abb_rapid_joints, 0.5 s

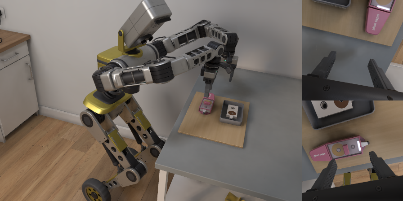R joints 113 -2 -92 70 -68 95 -120, 427 74 115, 1 0 -100, 23 -97 0, 70. L joints 123 55 -106 101 110 -97 -31, 425 268 104, 0 -1 -100, -97 -24 0, 69. Torso joints 220. Base. Camera 854 -1129 818, -44 72 -53, 84 55 5
T_ROB_R: MoveAbsJ [112.9,-1.8,-91.6,70.3,-68.1,95.5,-120.3], vmax, fine, tool0;
T_ROB_R: g_MoveTo 69.9;
T_ROB_L: MoveAbsJ [122.6,55.4,-105.8,101.4,110.1,-97.3,-31.4], vmax, fine, tool0;
T_ROB_L: g_MoveTo 68.9;
Set_torso [219.6];
Set_base [0.0,0.0,0.0];

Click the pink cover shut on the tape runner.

T_ROB_R: MoveAbsJ [115.2,0.8,-89.9,69.7,-66.7,99.1,-122.5], vmax, fine, tool0;
T_ROB_L: MoveAbsJ [122.6,55.4,-105.8,101.4,110.1,-97.3,-31.3], vmax, fine, tool0;
